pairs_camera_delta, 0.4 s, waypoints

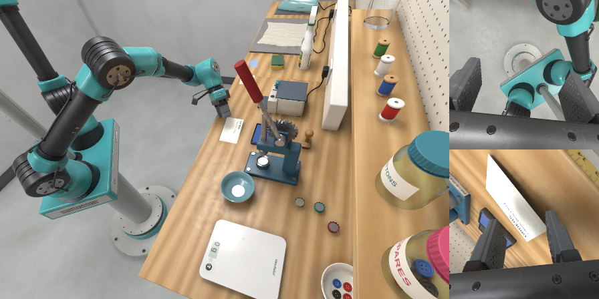R -1 -153 928, 34 90 26, -27 -17 95, 49. L -457 -455 583, 45 71 54, -43 70 -57, 94. Camera 1572, -12 -60 -79

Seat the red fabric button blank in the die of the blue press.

R: position x=-12 y=-40 z=-50 rotation rx=+1.5 ry=-9.7 rz=-4.8 grip=+21 | L: position x=+0 y=+0 z=+0
